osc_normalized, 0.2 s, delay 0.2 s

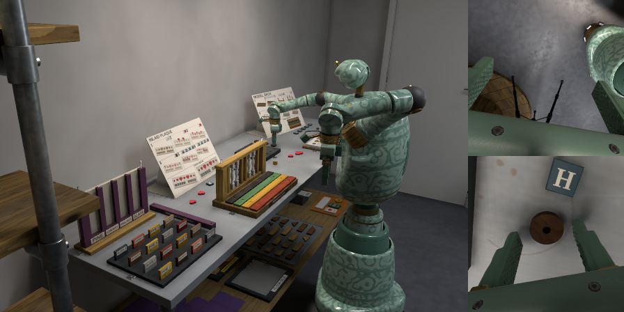R 559 -474 26, 0 -1 -100, 26 -97 1, 56. L 175 563 275, 0 1 -100, 0 -100 -1, 110. Base. Camera 109 1929 839, 26 -90 -35, -96 -28 0

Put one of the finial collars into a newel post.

[-0.002, -0.001, -0.007, 0.000, 0.000, 0.000, -0.02, 0.000, 0.000, 0.000, 0.000, 0.000, 0.000, -1.00, 0.000, 0.000, 0.000]
